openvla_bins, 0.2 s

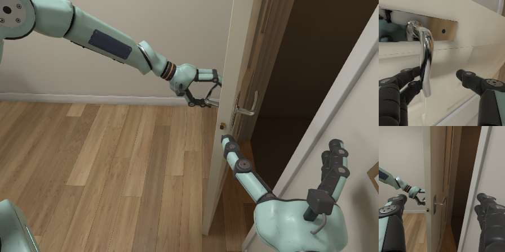R 160 42 405, 11 -68 73, 99 10 -6, 152, tips 0 -92 177, 15 90 178, -15 90 178. L 91 -109 836, 84 37 41, -55 57 61, 67, tips 0 44 176, 15 -50 177, -15 -42 178. Camera 1518, 1 -68 -73

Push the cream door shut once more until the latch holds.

128 128 128 128 128 128 255 128 128 128 128 128 128 128 128 128 153 136 120 127 121 119 111 128 128 128 128 131 129 128 128 128
